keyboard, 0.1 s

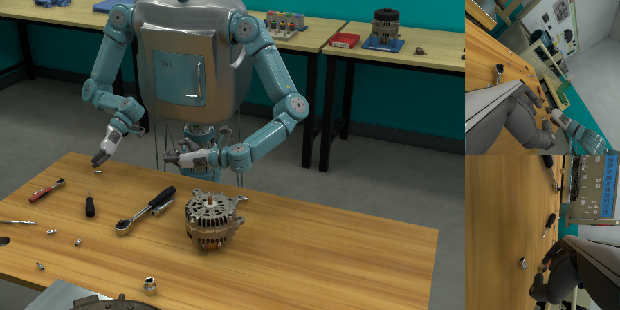R -479 916 1607, -70 72 0, 0 0 -100, 13, tips 18 27 106, 17 67 107, 6 43 74. L -195 794 1495, -66 -7 75, 74 -25 63, 19, tips 17 -23 107, 17 -70 108, 6 -44 74. Base. Camera 958, -1 48 87, 100 1 0

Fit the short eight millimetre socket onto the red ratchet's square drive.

R> f5
